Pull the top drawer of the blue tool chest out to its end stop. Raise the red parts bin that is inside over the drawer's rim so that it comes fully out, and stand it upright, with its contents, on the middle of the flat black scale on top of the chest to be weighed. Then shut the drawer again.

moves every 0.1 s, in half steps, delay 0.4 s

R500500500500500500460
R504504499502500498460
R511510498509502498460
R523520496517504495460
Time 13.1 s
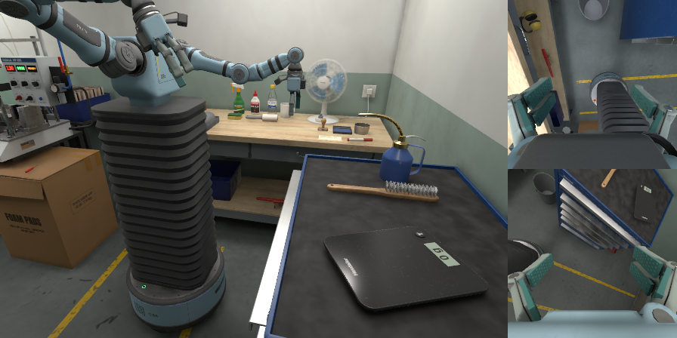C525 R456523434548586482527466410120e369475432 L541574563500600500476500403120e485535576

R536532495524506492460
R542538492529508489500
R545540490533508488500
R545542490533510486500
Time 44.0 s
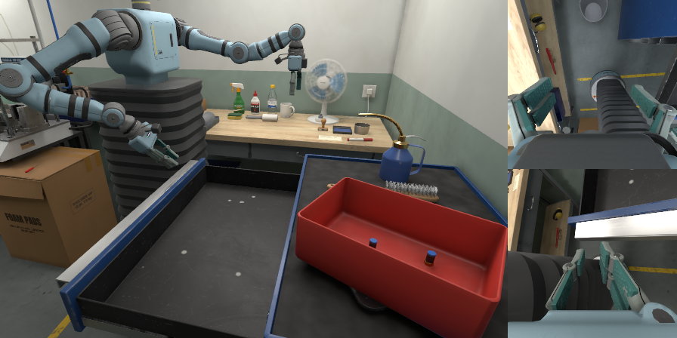C525 R426596480555578530488544411026e342526446 L541553563500600500476500403120e485514576

R594498476
R607498472
R612498471
R612498471
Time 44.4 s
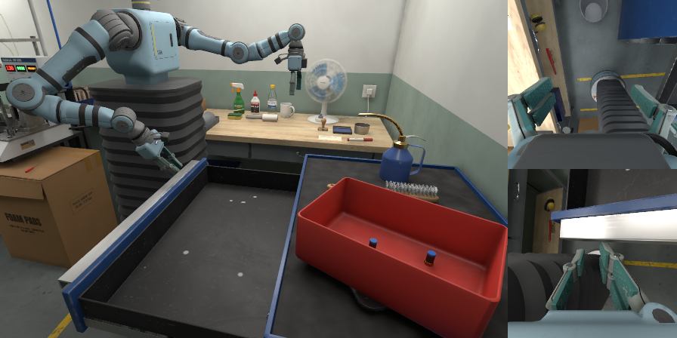C525 R432601477549582530487541410026e347537449 L540553563500600500476500403120e485514576

R610496470497502495500
R607496472
R607496472
R607496472
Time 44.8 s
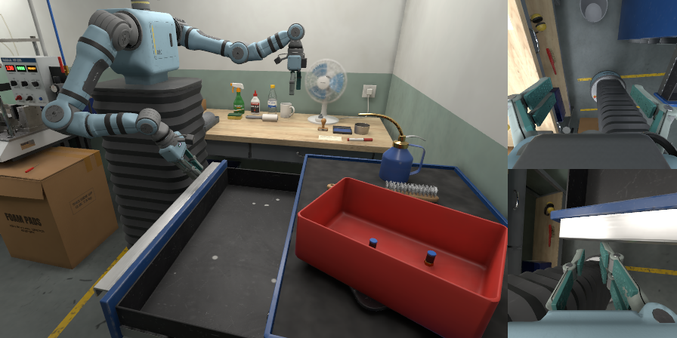C525 R452602472547582531487542410026e365553454 L540553563500600500476500403120e485514576

R607496472
R607496472
R605496472
R603496471
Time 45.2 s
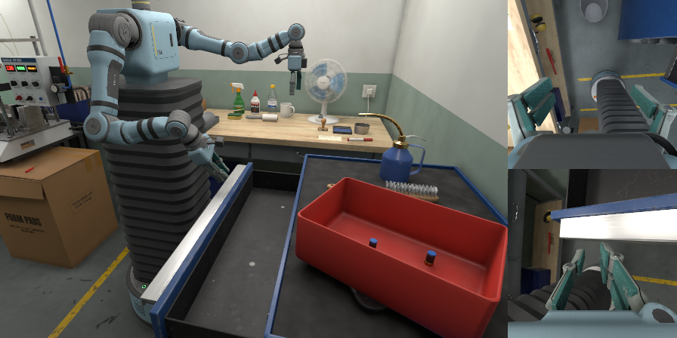C525 R475602466548582531487542410026e389561459 L540553563500600500476500403120e485514576

R595498474
R578498478
R558498483
R543498486
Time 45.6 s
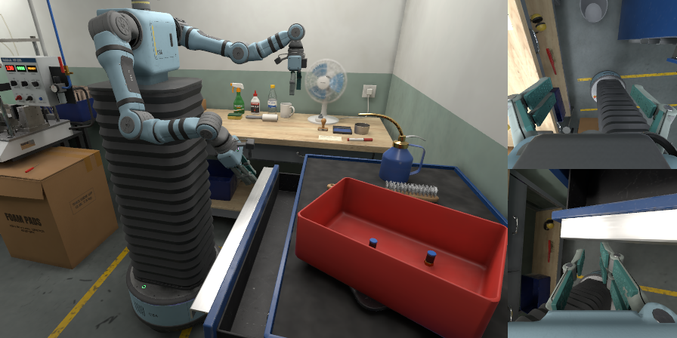C525 R498601461548582531488542410026e414558462 L541553563500600500476500403120e485514576

R533498488
R524500492
R513500494
R511500496
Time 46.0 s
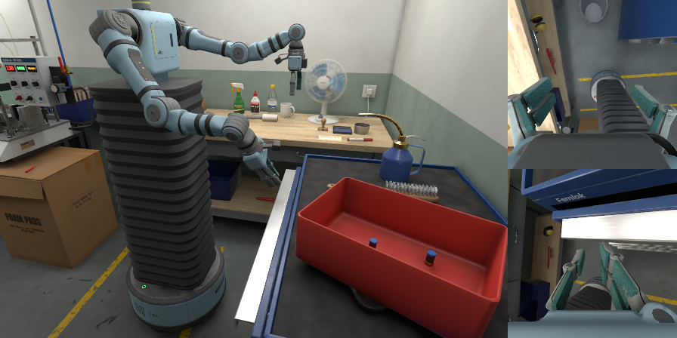C525 R515601457548582531488542410026e432548462 L541553563500600500476500403120e485514576

hold
R509500496
hold
R507500497498500498540
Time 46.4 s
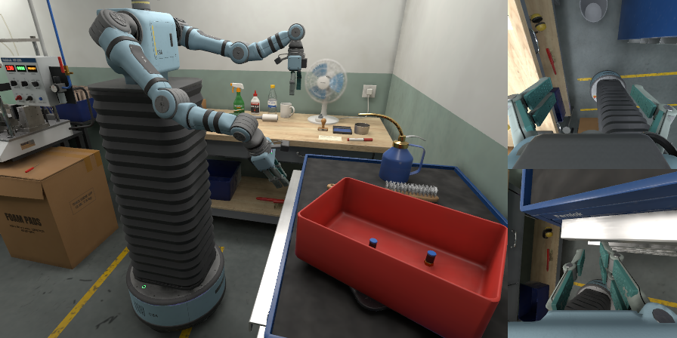C525 R520601455548582530487541410025e439542462 L540553563500600500476500403120e485514576

R500500500498500498540
R485500501500500498540
R460496505500500498540
R438486512500500498538
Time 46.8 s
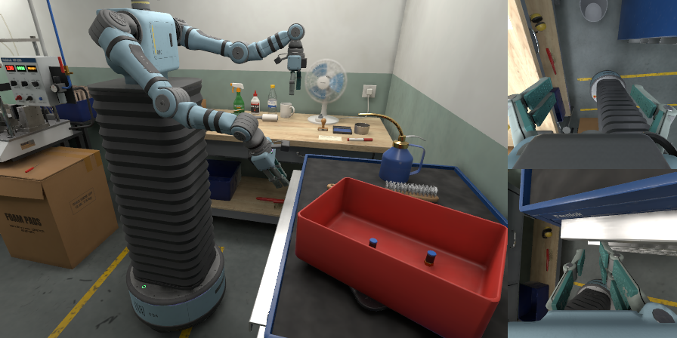C525 R520601455548582530487541410025e439542462 L540553563500600500476500403120e485514576

R425468518
R420456523
R424452522
R433454520
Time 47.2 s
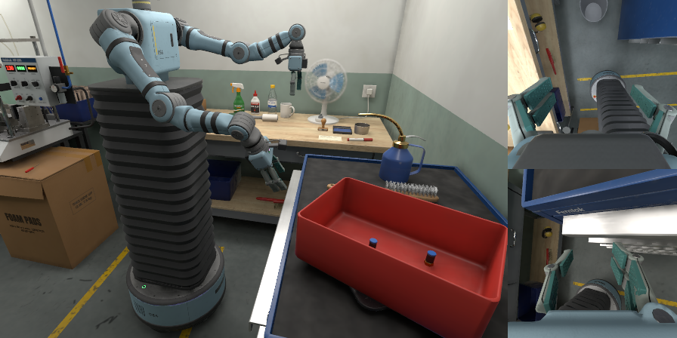C525 R517600456549582530487540409065e433548462 L541553563500600500476500403120e485514576

R450466515
R467480510
R483492505
hold
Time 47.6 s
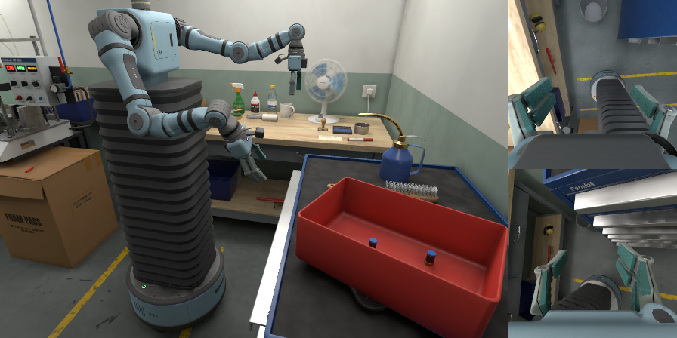C525 R501591460550582528487539409091e416556461 L540553563500600500476500403120e485514576

hold
hold
hold
hold
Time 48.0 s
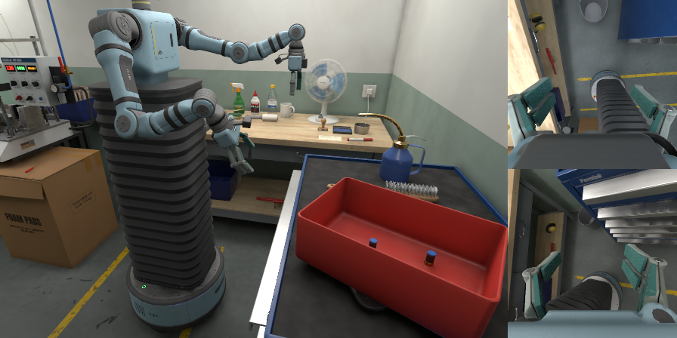C525 R494586462550582529487540409100e409557458 L541553563500600500476500403120e485514576

hold
hold
hold
hold
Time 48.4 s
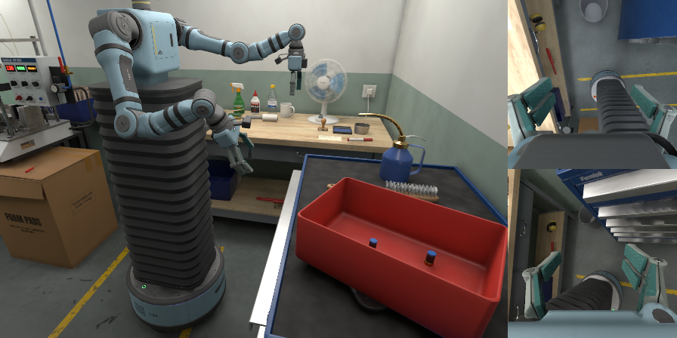C525 R493586462549582530487541409100e409557458 L541553563500600500476500403120e485514576

hold
hold
hold
hold
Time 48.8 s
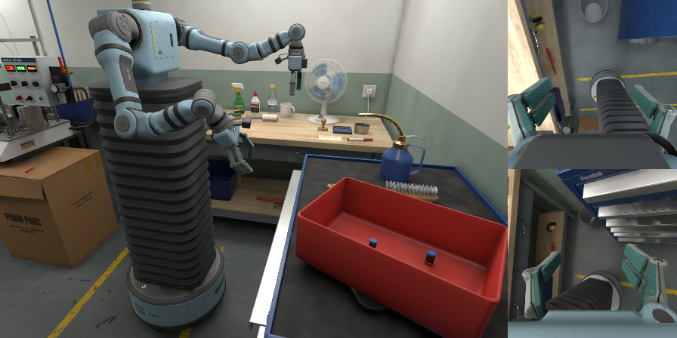C525 R493586462549582530487541409100e409557458 L541553563500600500476500403120e485514576

done
